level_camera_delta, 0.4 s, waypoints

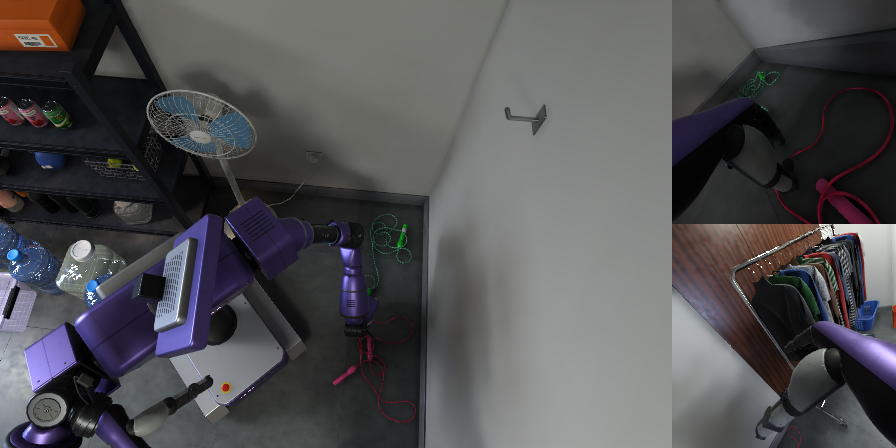R -290 1093 -14, 84 45 29, 31 3 -95, 168, tips 26 -19 216, 37 182 218, 7 183 219, -22 184 213, -49 181 180. L 169 2307 522, 0 100 0, -41 0 -91, 19, tips 29 -50 196, 29 -114 198, 11 -76 130, -17 -70 116, -37 -68 105. Camera 2328, 0 91 42, 100 0 0

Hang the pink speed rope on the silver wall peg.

R500500500t500500500i500500500m500500500r500500500 L499508500500500500499t500499500i500500500m500499500r499500499l500499499
